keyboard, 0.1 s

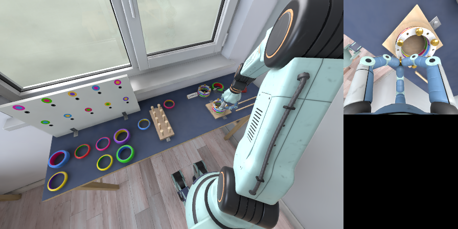R 327 572 435, -1 100 -1, 79 1 62, 7, tips 0 -12 132, 10 5 132, -11 5 132. Base. Camera 640, 0 83 56, 100 0 0

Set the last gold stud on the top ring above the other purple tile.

> a1 f1 x7
